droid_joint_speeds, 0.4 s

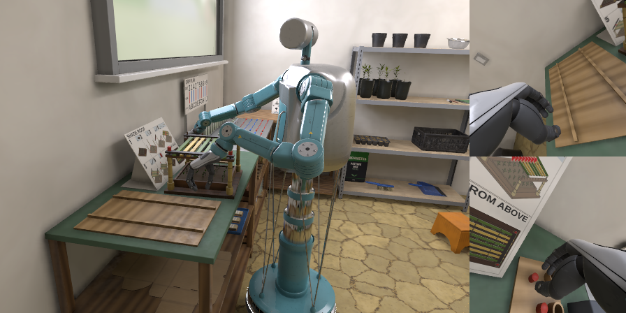R joints 49 42 -56 52 31 -48 60, 578 -483 869, 0 0 -100, 79 -62 0, 25, tips 15 27 124, 21 67 125, 4 66 126. L joints 16 56 -25 121 29 -75 50, 441 330 982, 0 0 -100, -99 -17 0, 28, tips 15 -25 124, 21 -68 125, 4 -68 125. Torso joints 415. Base. Camera 342 1407 1456, -2 -95 -32, -100 1 3

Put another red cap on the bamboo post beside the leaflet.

[0.00, -0.01, 0.00, -0.03, 0.00, 0.02, -0.01, 0.74, 0.000, 0.000, 0.000, 0.000, 0.000, 0.000, 0.000, 0.000, 0.000, 0.00, 0.00, 0.00, 0.00, 0.00, 0.00, 0.00, 0.71, 0.000, 0.000, 0.000, 0.000, 0.000, 0.000, 0.000, 0.000, 0.000, 0.000, 0.000, 0.000, 0.000]
